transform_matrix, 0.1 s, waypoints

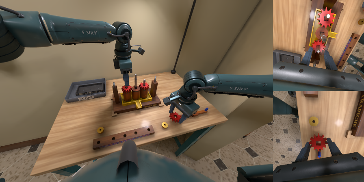R 355 -218 45, 0 0 -100, 91 42 0, 54. L 496 23 168, 0 0 -100, -98 -19 0, 38. Base. Head -4 42. Camera 113 -5 438, 74 -5 -67, -7 -100 0
right matrix: -0.423 0.906 -0.002 0.355 0.906 0.423 0.000 -0.218 0.001 -0.001 -1.000 0.045; gripper: 0.054
left matrix: 0.193 -0.981 0.001 0.496 -0.981 -0.193 -0.002 0.023 0.002 -0.001 -1.000 0.168; gripper: 0.038
base: 0.000 0.000 0.000
head: -0.066 0.729

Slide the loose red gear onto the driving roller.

right matrix: -0.423 0.906 -0.004 0.382 0.906 0.423 -0.001 -0.225 0.001 -0.003 -1.000 0.078; gripper: 0.044
left matrix: 0.182 -0.983 0.002 0.478 -0.983 -0.182 -0.002 0.024 0.003 -0.002 -1.000 0.187; gripper: 0.058
base: 0.000 0.000 -0.001
head: -0.070 0.721
